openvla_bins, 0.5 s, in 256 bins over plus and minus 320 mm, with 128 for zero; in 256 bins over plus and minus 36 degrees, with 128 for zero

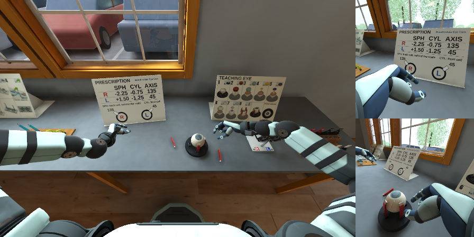R 201 82 606, -64 66 39, -43 -73 54, 12, tips 13 22 105, 13 57 106, 6 36 62, -8 34 55. L -264 54 614, 51 6 86, 71 53 -46, 12, tips 13 -22 105, 12 -57 105, 5 -36 62, -8 -34 55. Base. Head 0 49. Camera 647, 0 -66 -75

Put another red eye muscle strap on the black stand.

133 131 130 141 92 66 37 128 128 128 128 128 128 128 128 128 128 128 128 128 128 128 128 128 128 37 128 128 128 128 128 128 128 128 128 128 128 128 128 128 128 128 128
